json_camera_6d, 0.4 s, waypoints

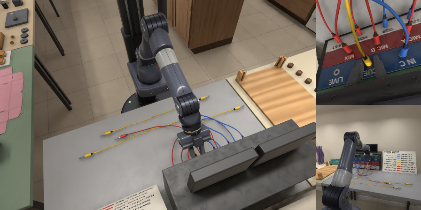R 155 203 744, 25 91 35, 94 -31 14, 26. Base. Camera 886, -6 -58 -82
{"arm": {"position": [0.155, 0.203, 0.744], "rotation": [-0.238, -0.289, 0.927, 0.940, -0.311, 0.144], "gripper": 0.026}, "base": [0.000, 0.000, 0.000]}

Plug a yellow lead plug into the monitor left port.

{"arm": {"position": [0.174, 0.148, 0.746], "rotation": [-0.360, -0.240, 0.902, 0.872, -0.429, 0.234], "gripper": 0.026}, "base": [0.000, 0.000, 0.000]}
